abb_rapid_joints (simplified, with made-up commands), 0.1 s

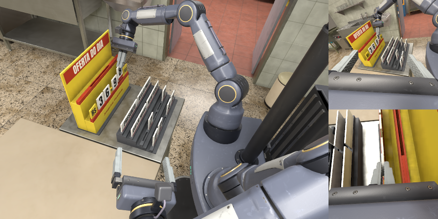R joints 28 43 0 58 21 83 67, 562 -361 194, 12 64 -76, 98 -18 0, 4. L joints 40 -2 3 117 55 93 31, 336 210 367, 25 -95 -19, -92 -16 -37, 110. Torso joints 543. Base. Camera 287 468 829, 3 -68 -73, -99 -13 8
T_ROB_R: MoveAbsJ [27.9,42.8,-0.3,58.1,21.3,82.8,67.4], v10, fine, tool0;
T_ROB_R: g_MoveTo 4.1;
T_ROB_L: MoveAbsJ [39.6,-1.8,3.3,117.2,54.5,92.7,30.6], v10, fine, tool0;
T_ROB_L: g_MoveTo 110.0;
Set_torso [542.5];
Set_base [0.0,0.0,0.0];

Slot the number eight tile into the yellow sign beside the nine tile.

T_ROB_R: MoveAbsJ [27.9,42.9,-0.3,58.2,21.3,82.7,67.4], v10, fine, tool0;
T_ROB_R: g_MoveTo 0.1;
